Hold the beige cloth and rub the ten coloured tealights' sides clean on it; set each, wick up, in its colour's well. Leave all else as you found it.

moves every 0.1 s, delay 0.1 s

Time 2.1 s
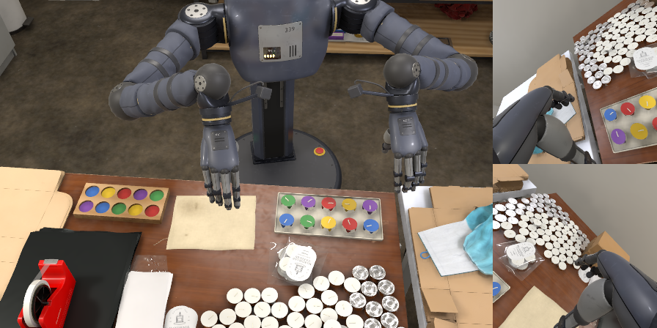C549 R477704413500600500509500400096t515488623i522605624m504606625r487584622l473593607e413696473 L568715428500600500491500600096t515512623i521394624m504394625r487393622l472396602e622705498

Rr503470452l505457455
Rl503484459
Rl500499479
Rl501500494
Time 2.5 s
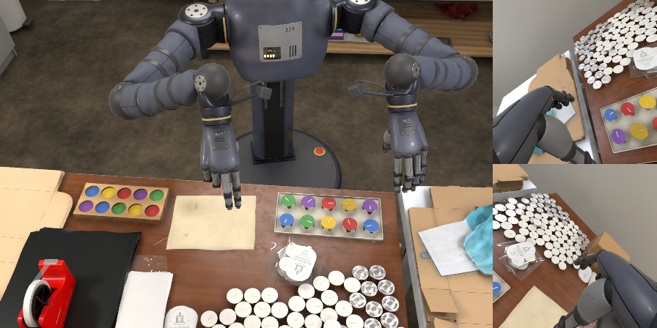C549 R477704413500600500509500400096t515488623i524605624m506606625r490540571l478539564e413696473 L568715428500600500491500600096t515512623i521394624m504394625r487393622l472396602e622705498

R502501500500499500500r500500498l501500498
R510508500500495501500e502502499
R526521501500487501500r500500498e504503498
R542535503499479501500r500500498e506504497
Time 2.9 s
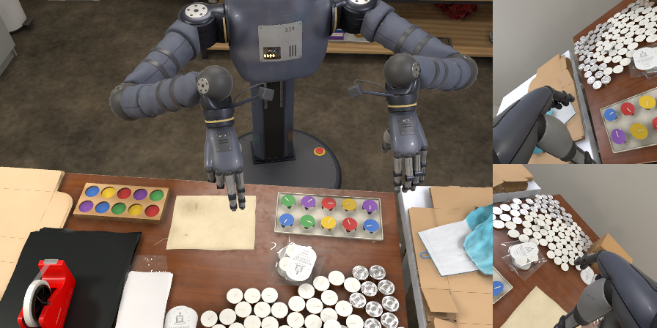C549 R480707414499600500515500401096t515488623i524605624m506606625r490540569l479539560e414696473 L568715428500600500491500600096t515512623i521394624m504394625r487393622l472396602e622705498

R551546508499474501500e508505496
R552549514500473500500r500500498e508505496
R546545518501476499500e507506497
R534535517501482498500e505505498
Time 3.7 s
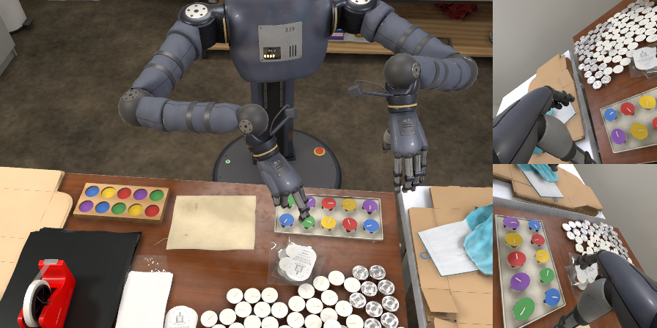C549 R508734422500600500561500421096t515488623i524605624m506606625r490540566l479539560e419699471 L568715428500600500491500600096t515512623i521394624m504394625r487393622l472396602e622705498

hold
hold
R500502500t500502501i500497501m500498500 L495503497500505500500t500499500i500501500m500502500r500502500l500501501
R500505500t500510501i500487501m500490500 L489506493500510500500t500490501i500510501m500510500r500510500l500507504
R500507500t500511501i500486501m500488500 L484509490500513500500t500489501i500513501m500512500r500512500l500508504
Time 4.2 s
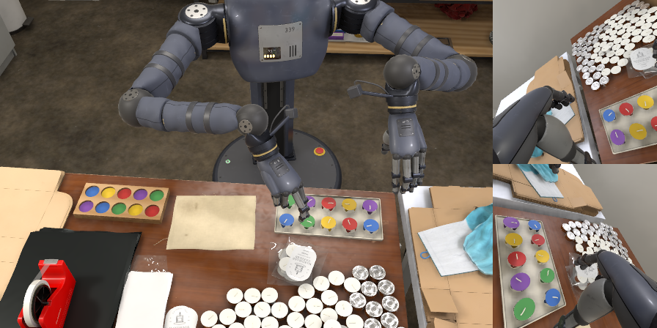C549 R508734422500600500561500421096t515489623i524604625m506605625r490540566l479539560e419699471 L567716427500600500495500600096t515511623i521396625m504395625r488395622l472396603e621705497

R500508500t500514501i500489500m500488500 L483510489500516500500t500485501i500514501m500512500r500512500l500508504
R500510500t500512500i500490500m500488500 L483511490500517500500t500487500i500512500m500512500r500512500l501509504
R500512501501500500500t500506500i500496500m500490500 L484510490499517500500t500488500i500511500m500512500r500512500l501508503
R500513500t500505500i500496500m500495500 L484511490499518500500t500488500i500511500m500512500r500512500l500510502
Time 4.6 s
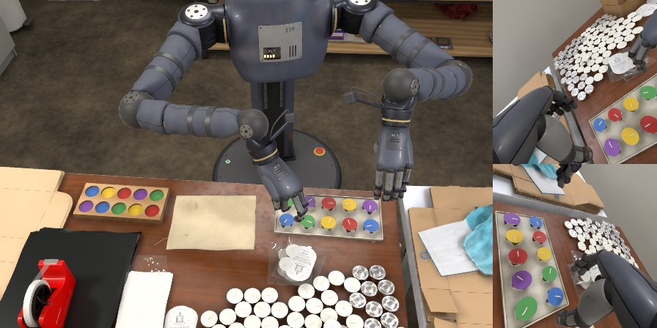C549 R508738422500600500561500421067t515506625i524587626m506589625r490540566l479539560e419701471 L560721423500600501519499598066t515494624i521414626m504411625r488411622l472408608e618708495

R500514500t500503500i500499500m500499500 L485511490500518501500t500488500i500512500m500512500r500512500l500513501
R500514500t500513499i499494499m500496499r500501498l500501498 L487511491500517501500t500499500i500502500m500504500r500506500l500509500
R500512500t500502500i500499500m500498500r500501500l500501500 L487511492500517500500t500491499i500505499m500502499r500506500l500507499
R499510500t500511499i500494499m500493499r500501498l500501499 L488512493500517500500t500499500i500503500m500503500l500500499
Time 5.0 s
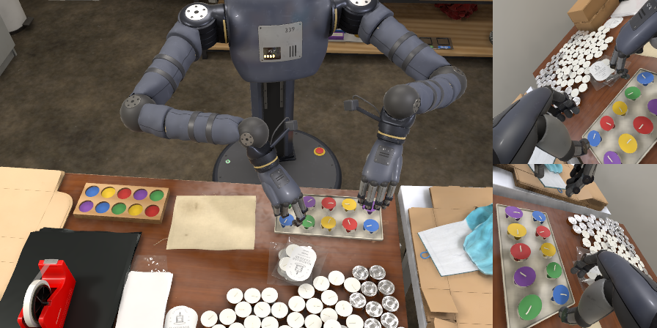C549 R508744422500600501561501421054t515514624i523582625m506584625r490540565l479539559e419704471 L554726418500600500544500590046t515484624i521423626m504423625r488423622l473421610e615710493

R499509500t500495500i500502500m500501500r500500501l500500501 L488513493499517500500t500497500m500505500r500503500l500503500
R500507500 L487518492499517500500t500499500i500502500
R501504500 L486522491500517500500t501488498i500506499m500502499r500501500
R500502500 L488524492500517500500t500498500i500501500m500501500
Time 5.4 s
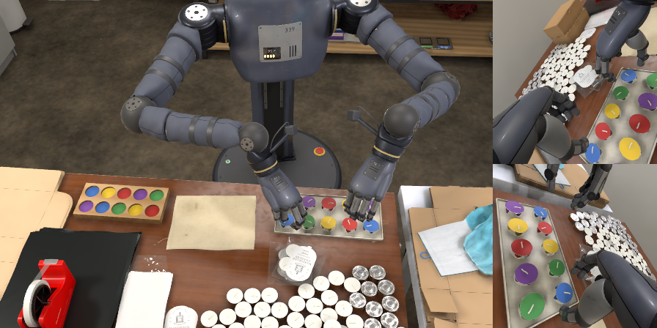C549 R508748422500600500561501421057t515511624i523583625m506583625r490540566l479539559e418706472 L548733415500600500566500575038t515480624i521428625m504427625r488427622l473425609e611713490

L491524494500517500500t500494499i500504500m500502500
L495521497500514500500t499505501i500497501m500500501
L498515499499511500500i500498500
L499508500
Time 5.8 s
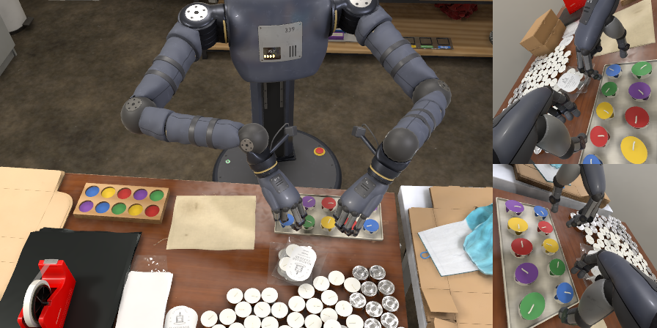C549 R508748422500600500561500421059t515510624i523584625m506584625r490540566l478539560e418707472 L545742412500600500581500558032t515476624i521430626m504428625r488427622l473425609e605717488

L500503500
L500500500500500500500
hold
Rt500505500i500496500m500496500 Lt500496500i500504500m500505500r500504500l500503500
R499501500t500513500i500488500m500488500 Li500502500m500501500r500505500l500505500
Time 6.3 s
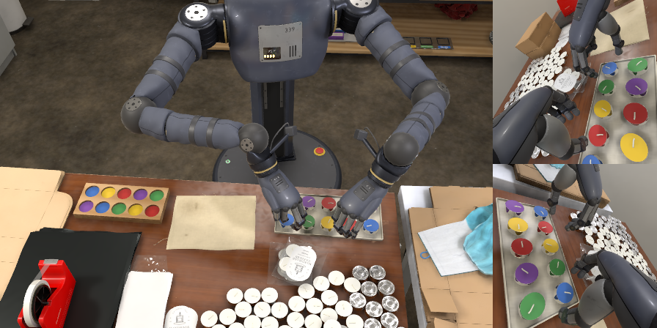C549 R508748422500600500561500421059t515510624i523584625m506584625r490540566l478539560e418707472 L545744412500600500583500556036t515479624i521428625m504428626r488427622l473425609e605718488

R499503500500499499500t500513500i500488500 Lt501491498i500504499m500503499
R499505500t500510500i500489500m500489500 Lt500499500i500501500
R499506500500500500500t500503500i500499500m500499500r500500499 Lt500494499i500504500m500503500
R499511500t500499500i500498500m500498500r500500499 Lt500502501i500501501
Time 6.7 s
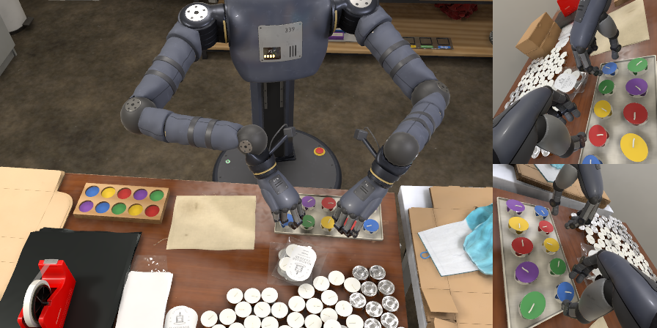C549 R507749422501600500562500421034t515522624i523572625m506572625r490540566l478539560e418707472 L545743412500600500583500556026t515472623i521432625m504431625r488432622l473430609e605718488

R500514500t500501500 Lt500497500i500502500m500501500
R500510500t500508498i500494499m500495499r500500498l500500498 Lt500503501i500499500
R500504500t500502500i500499500m501500500r500500501l501500500
Rt501508498i500496499m500498499r500500499l501500499
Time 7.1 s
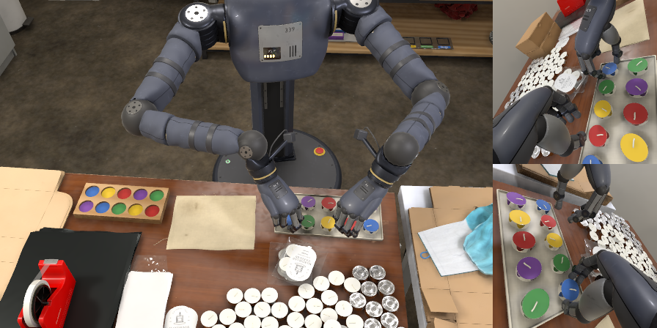C549 R507754422500600500561500421033t515523624i524571625m506570625r490540565l478539559e418710473 L545743412500600500583500556023t515471624i521434625m504433625r488432622l473430609e605718488

Rt501509498i499495499m500498499r500501498l500500498 Lt500501500
Rt501511498i499494499m500496499r500500497l500500497
Rt501511498i499493499m500496499r500500497
Rt502512498m500495499r500500497l501501498
R500500500t502514497i499492498l501501498
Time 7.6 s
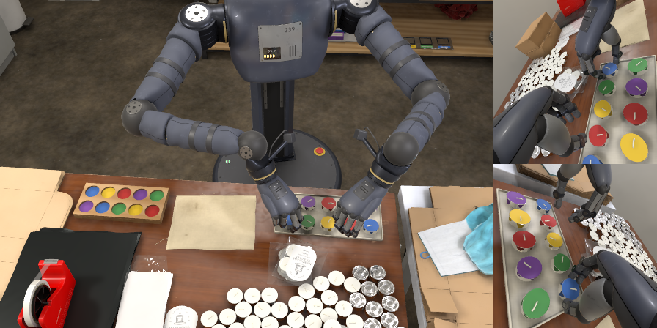C549 R507754422500600500561500421031t515524624i524570625m506569624r490540562l479539556e418710473 L545743412500600500583500556026t515474624i521432625m504433625r488432622l473430609e605718488

R500495501498499502500t502511498i499493498m500496499r500500497l501501498
R499489501496499504500t501510498i499493499r500501497l500500498 L498500500
R495482501493498507500i499494499l500500498 L488500500
R490480502490496511500m500497499r500501498l500500498 L476499500e488497493
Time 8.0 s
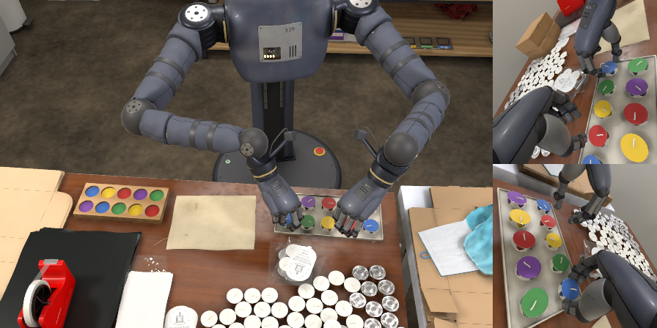C549 R507752422498600497562499422031t515524624i524570625m506569625r490541559l479540554e418708472 L544744412500600500583500556026t515474624i521432625m504433625r488432622l473430609e605718488

R484484503487496513500r500501498l500501498 L463499500e481496489
R479490503487496513500 L455500500500500500500
R474496503487496513500t501509499r499501499e485491507 L451500500
R471498502487495513500t501510498r499501499e483490509 L451499498
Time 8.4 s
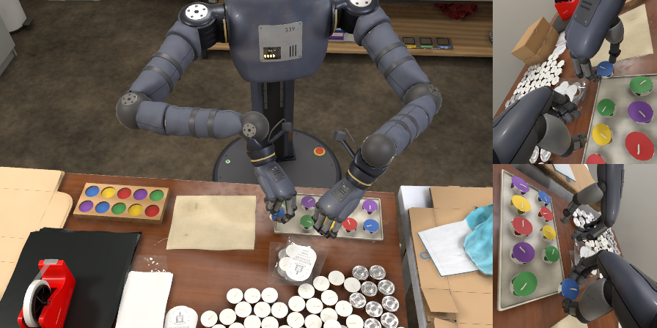C549 R500745422481596479567497426031t515524624i523570625m506569625r490542557l478541551e415703473 L530744412500600500583500556026t515474624i521432625m504433625r488432622l473430609e597717484

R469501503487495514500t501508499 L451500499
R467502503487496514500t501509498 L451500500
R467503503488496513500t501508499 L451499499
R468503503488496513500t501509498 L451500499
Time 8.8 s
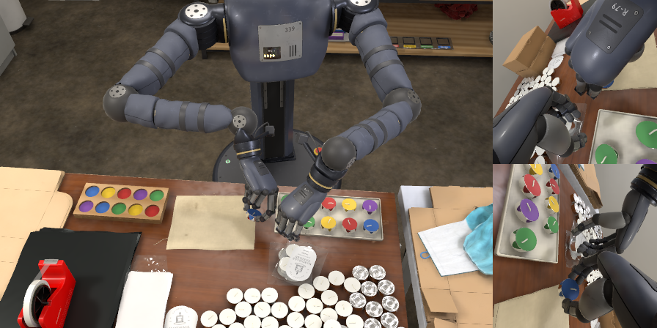C549 R486744422465584459572496431031t515524624i523570625m506569625r490543556l478541551e407701478 L509743411500600500583500556026t515474624i521432625m504433625r488432622l473430609e582715478

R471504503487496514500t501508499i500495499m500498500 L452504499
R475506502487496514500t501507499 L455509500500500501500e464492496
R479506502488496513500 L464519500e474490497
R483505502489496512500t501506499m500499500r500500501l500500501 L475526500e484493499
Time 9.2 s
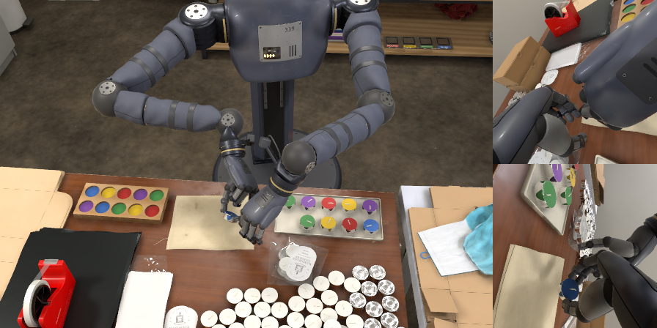C549 R472746422453566442577498436031t515524625i524570625m506569625r490543556l478541551e399702484 L488745410500600501583500555026t515474624i521432625m504433625r488432622l473430609e565712476

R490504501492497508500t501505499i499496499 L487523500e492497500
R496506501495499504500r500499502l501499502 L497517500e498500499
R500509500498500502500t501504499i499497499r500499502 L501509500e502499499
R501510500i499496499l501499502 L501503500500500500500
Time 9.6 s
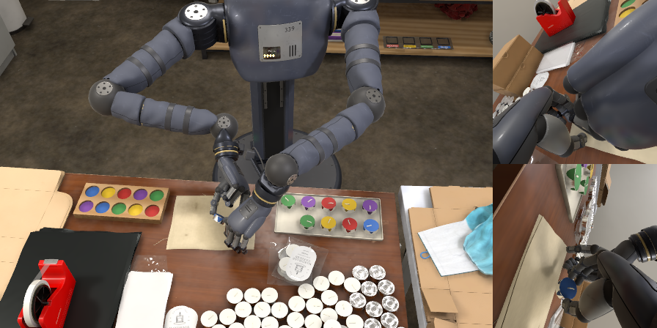C549 R467747422449552432580500440031t515524624i524571625m506568625r490542557l478541552e396704487 L480755410500600501583500556026t515474624i521432625m504433625r488432622l473430609e560710475

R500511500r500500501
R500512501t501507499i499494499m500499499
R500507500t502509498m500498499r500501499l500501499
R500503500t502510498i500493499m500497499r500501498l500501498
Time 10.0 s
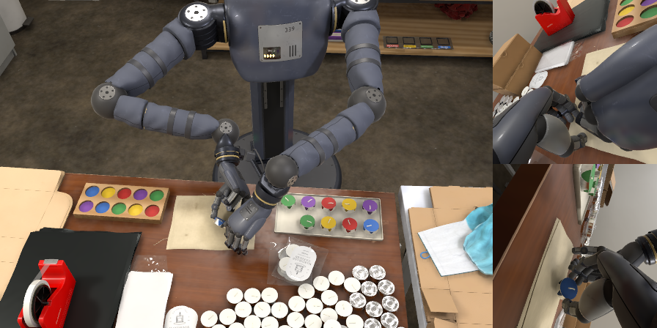C549 R467752422448552432580500440031t515523624i523571625m506568625r490542559l479540554e397706486 L481755410500600501583500556026t515474624i521432625m504433625r488432622l473430609e560710475

Rt502511498m500496499 Li500501500
Rt503513497i499492498r500501498l500501498
R497502502i499493499 Lt500496500i500504500m500503500r500504500l500504500
R483501514t503512498 Lt500495500i500505500m500504500r500505500l500505500
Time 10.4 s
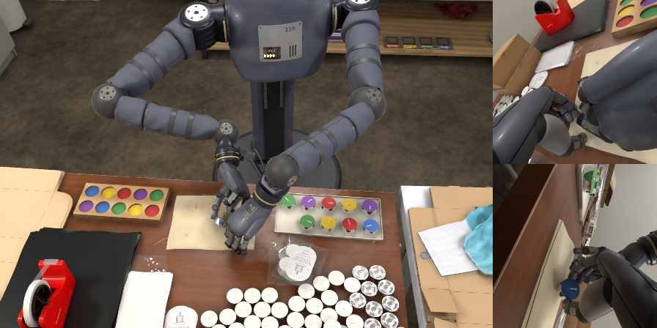C549 R467752422448552432580500440030t515524624i524570625m506568625r490543557l478541552e397707486 L481755410500600501583500556026t515474624i521433625m504433625r488432622l473430609e560710475

R467501527t503511498r500500499e470493532 Lt500495500i500505500m500504500r500505500l500505500
R457501533e464489543 Lt500495500i500506500m500504500r500505500l500506500
R456501534t501509498i499493498 Lt500496500i500506500m500504500r500505500l500505500
R457501534t501507498i499494498m500497499 Lt499496500i500506500m500504500r500505500l500506500
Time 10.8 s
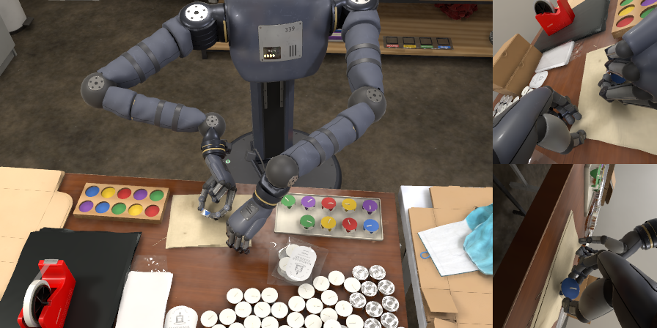C549 R456752431448551432580500440030t516524624i524571626m506569625r490543556l478542551e386704498 L481755410500600501583500556016t516468624i521438626m504437625r488438622l472436609e560710475

R463501529t500507499 Lt499495500i500506500m500504501r500505500l500506500
R493498505t501508498 Lt500495500i500507500m500504501r500505500l500506500
R526496479t502513498i500492499m500496499 Lt500495500i500507499m500505500r500505500l500506500
R544498465t502515497m500495499e531508442 Lt500495500i500508499m500506500r500505500l500506500
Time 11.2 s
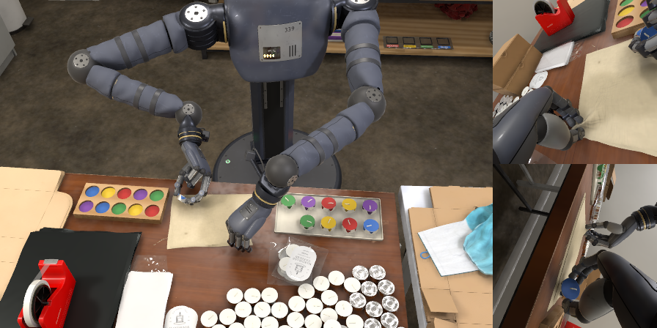C549 R443752441448552432580500440031t515523624i523570625m506568624r490543556l478542551e377701514 L480755411500600500583500556005t515463625i521444626m504442626r488444622l472444610e560710475

R547500464t501510498i499494499m500497499 Lt500495500i500507499m500506500r500505500l500506500
R545502466 Lt500493499m500506499r500506500
R538504471t501508498i499494499 Lt500497499m500507499
R507503494 Lt500491497m500503498
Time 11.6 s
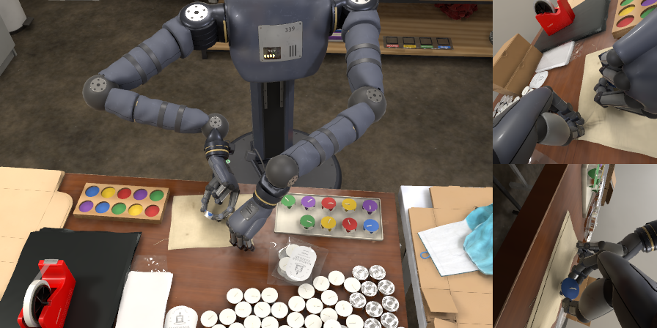C549 R463752426448552432579500439030t516524624i524571625m506568625r490543556l478542551e392705491 L481755410500600501583500556000t515462626i522448626m504447626r488451622l472451610e560710475

R474501521m500498500 Lt501484495i498509497m500504498
R455501535t501511498i500494499m500497499 Lt502477492i498512496m500505497
R452502537i499493499m500496499e460488553
R453502536e464485558 Li499513495m501506497
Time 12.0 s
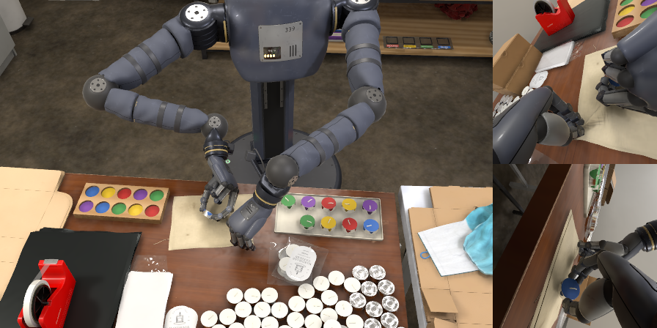C549 R457752431448552432580500439031t515524624i524571626m506569625r490543556l478542551e387705497 L481755410500600501583500556000t515461626i521449626m504449626r488453622l472451610e560710475

R460501532
R490498508 Lt502478492
R524496481t502508498i500494498m500497499
R543497466t501507499i500495499
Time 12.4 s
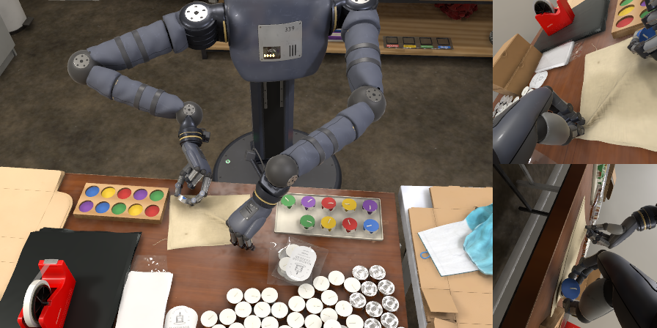C549 R443752441448552432580500440030t514524624i524571626m506569625r490543556l478542551e377701513 L480755411500600500583500556000t515460625i524449626m504450626r488453622l472451610e560710475

R546500464t501505499i500496499m500499500r500500501l501499501e536509445
R545502466t501507499r500499502l501499502e539507450
R538504472t501508498i499495499m500498499
R508503495t501509498m500497499r499500500l500501500
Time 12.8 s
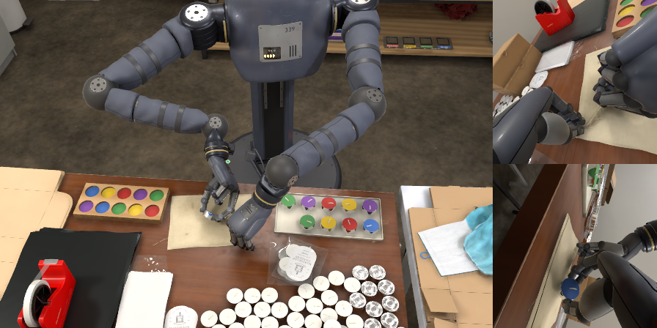C549 R462752426448552432579501439031t515524624i524571626m506569625r490543557l478541552e393705490 L481755410500600501583500556000t515460625i524449626m504451625r488453622l472451610e560710475

R474502521t502508499r500501499
R454501535t502510498i499493499m500496499
R451502537t502512498m500495499
R453502537503500498500r500500499l500500499
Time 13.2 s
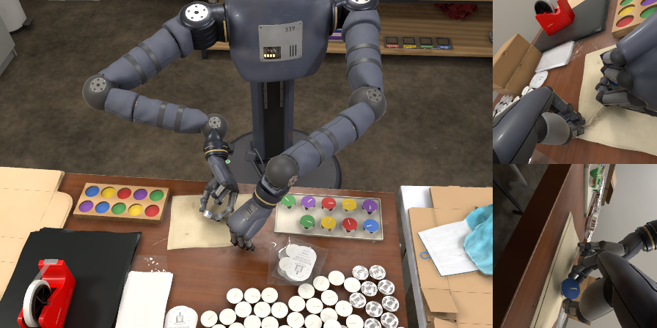C549 R457752430448552432580500439031t514524624i524571626m506569625r490543557l478542552e387705497 L481755410500600501583500556000t515460625i524449626m504451625r488453622l472451610e560710475

R456499534506500496500t502511498m500496499
R466487522509501492500t502508499i499493499
R475475509512503489500t501507499i499494499m500497499
R472474503514504487500t501506499i499495499m500498499l501500501
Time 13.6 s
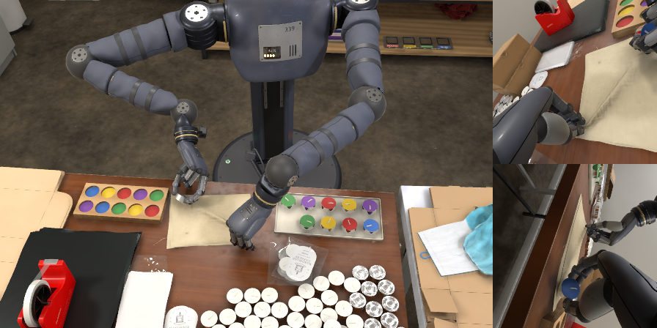C549 R439751443452560436579500439030t515524624i524571626m506569625r490543556l478542551e374698521 L481755410500600501583500556000t515460625i524449626m504451625r488453622l472451610e560710475

R461481504514503486500t500504499i500497499m500499500r500499502l501499502
R453489506514503486500r500499503l501499503
R450495506514504486500t500504499r500499503l501499503e497497541
R450499505514504486500t501506499r500499502e500500531
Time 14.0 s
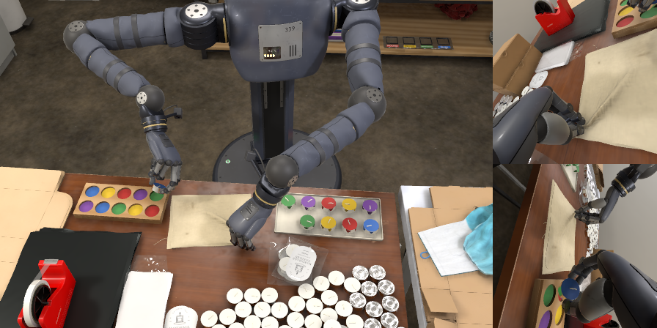C549 R424743445462580453576498435032t514523624i524571626m506569625r490542558l478541553e370692541 L481755410500600501583500556000t515460625i524449626m504451625r488453622l472451610e560710475

R450499504514503486500t501508499i499496499m500498499r500500501e501501521
R450499505514503486500t501509498i499495499m500497499r500501499l500500499
R451500505514503486500r500501498l500500498
R451501505514503486500
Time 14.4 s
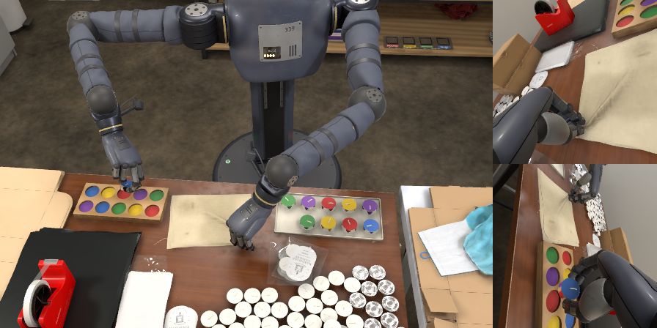C549 R402743447478594473572496430031t514524624i524571626m506569625r490542560l479541554e370692551 L481755410500600501583500556000t515460625i524449626m504451625r488453622l472451610e560710475

R452502504514503486500r499500498l500501498
R456504504513503486500t501509498i499494499m500496499r499501498
R464507503512503487500t501510498
R479509501510503491500l500500499
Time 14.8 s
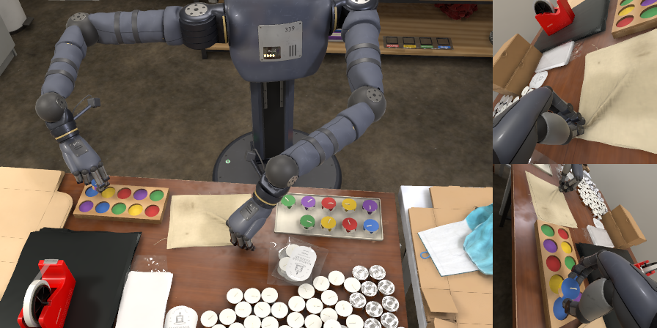C549 R382744450498600493568496427031t514524624i524571626m506569625r490542557l478542552e370692547 L481755410500600501583500556000t515460625i524449626m504451625r488453622l472451610e560710475

R493508500506502495500
R500505500t501506499i499495499m500498499
R500502500l501500501
Rr500499501
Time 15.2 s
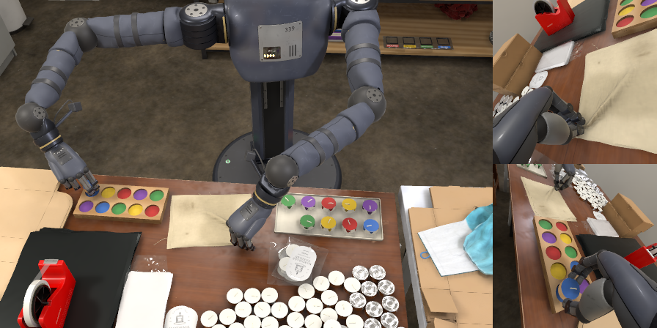C549 R377747451507600503565497424031t515524624i524571626m506569625r490543556l478542551e370692542 L481755410500600501583500556000t515460625i524449626m504451625r488453622l472451610e560710475

hold
hold
Rt500508499m500497499
hold
R500502499502500499500 Lt501484494i497508497m500501499r500497500l500497500
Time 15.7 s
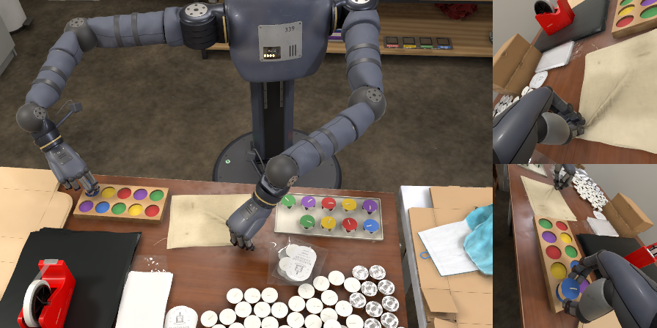C549 R377747451507600503565497424031t515524624i524571626m506569625r490542557l478542552e370692542 L481755410500600501583500556000t515460625i524449626m504451625r488453622l472451610e560710475

R500505498504500498500t501507498 L500500500t500498498i498497500m500492500r500492500l498488501
R500506498503500498500t501506499m500498500 Lt500511499i499487500m500485501r499483500l500483500
R500506499i500496500 Lt501514499i499484500m500488499r500480501l500481500
R500506500t501507499i500496499r500500501l500499501 Lt501515500i499482499m500488500r500488500l501490499
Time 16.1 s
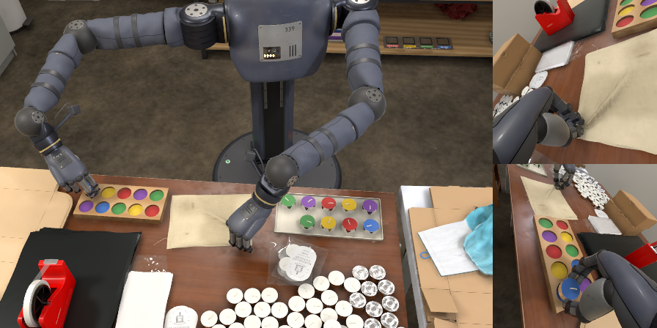C549 R377749450509599506565499424031t514524624i524571626m506569625r490542557l478542552e370693539 L481755410500600501583500556001t514461624i522447626m504443625r487445622l471441610e560710475

R500505500 Lt500507500i498486498m500494500r500494500l501495499
Rt501505499 Li498491498r500499499
Rm500498499r500500501l501500501 Li499496499
Li501503501
